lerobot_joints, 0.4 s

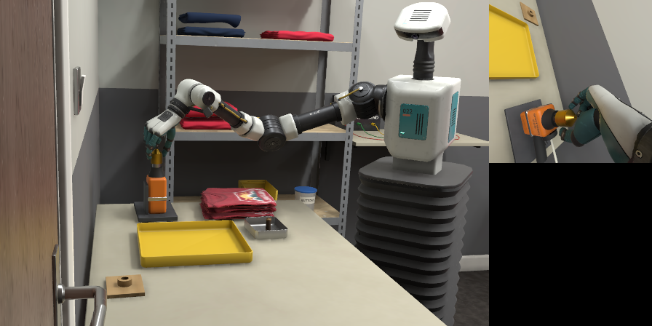R joints 47 54 71 36 -80 -17, 514 -672 200, -4 -29 -96, 99 -14 0, 27, tips 15 17 124, 15 76 125, 6 43 74, -10 40 66, -21 40 59. Torso joints 290. Base. Camera 1871 411 539, -85 -48 -20, -50 86 4
{"j1.pos": 46.8, "j2.pos": 54.4, "j3.pos": 71.0, "j4.pos": 36.1, "j5.pos": -80.2, "j6.pos": -16.6, "grip.pos": 28, "thumb_x.pos": 15.0, "thumb_y.pos": 17.5, "thumb_z.pos": 124.3, "index_x.pos": 15.2, "index_y.pos": 75.8, "index_z.pos": 125.3, "middle_x.pos": 6.3, "middle_y.pos": 43.3, "middle_z.pos": 74.1, "ring_x.pos": -10.0, "ring_y.pos": 40.2, "ring_z.pos": 65.8, "little_x.pos": -21.3, "little_y.pos": 39.6, "little_z.pos": 59.1, "t1.pos": 290.1, "forward.pos": 0.0, "left.pos": 0.0, "turn_left.pos": 0.0}

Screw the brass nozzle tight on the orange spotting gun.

{"j1.pos": 42.6, "j2.pos": 63.3, "j3.pos": 69.0, "j4.pos": 67.5, "j5.pos": -75.1, "j6.pos": -60.6, "grip.pos": 28, "thumb_x.pos": 15.0, "thumb_y.pos": 17.5, "thumb_z.pos": 124.3, "index_x.pos": 15.2, "index_y.pos": 75.0, "index_z.pos": 125.3, "middle_x.pos": 6.3, "middle_y.pos": 43.5, "middle_z.pos": 73.6, "ring_x.pos": -10.0, "ring_y.pos": 40.2, "ring_z.pos": 65.3, "little_x.pos": -21.4, "little_y.pos": 38.8, "little_z.pos": 59.8, "t1.pos": 290.1, "forward.pos": -0.1, "left.pos": -0.1, "turn_left.pos": 0.0}
